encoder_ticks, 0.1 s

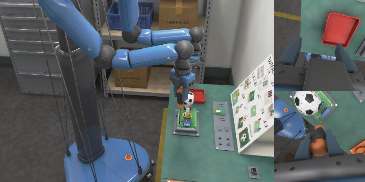R joints -38 28 76 0 -104 130, 490 109 212, 0 0 -100, 100 -3 0, 33. L joints 36 -5 103 0 -98 0, 342 409 114, 0 0 -100, 59 -81 0, 82. Torso joints 832. Base. Camera 1123 -775 1045, -57 56 -60, 72 70 -3
1612,2372,2907,2048,867,3527,33,2460,1991,3217,2046,937,2047,82,832,0,0,2048

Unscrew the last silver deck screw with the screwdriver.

1611,2371,2893,2048,881,3446,0,2460,1991,3217,2046,938,2047,82,832,0,0,2048
